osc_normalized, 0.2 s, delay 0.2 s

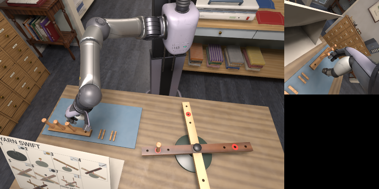R 486 -502 201, 0 0 -100, -22 -98 0, 33, tips 13 16 105, 20 62 105, 5 62 105, -9 34 55. Base. Camera 771 -258 756, -56 3 -83, 11 99 -5

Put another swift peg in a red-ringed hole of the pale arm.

[-0.064, -0.160, -0.115, -0.003, -0.009, -0.015, 0.17, 0.000, 0.000, 0.000, 0.000, 0.000, 0.000, 0.000, 0.000, 0.000, 0.000, 0.000, 0.000, 0.000, 0.000, 0.000]
